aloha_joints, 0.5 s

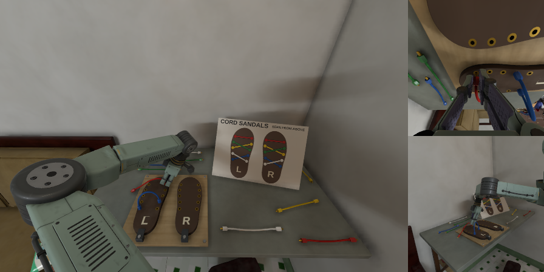R joints -64 106 102 106 98 90 50, 708 212 59, 2 43 -90, -100 3 -1, 12. Torso joints 618. Base. Camera 245 6 609, 84 6 -54, 7 -100 0
[-1.120, 1.846, 1.774, 1.852, 1.707, 1.576, 0.878, 0.10, 0.618, 0.000, 0.000, 0.000]

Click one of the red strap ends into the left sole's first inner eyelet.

[-1.107, 1.837, 1.774, 1.860, 1.710, 1.583, 0.858, 0.00, 0.618, 0.000, 0.000, 0.000]
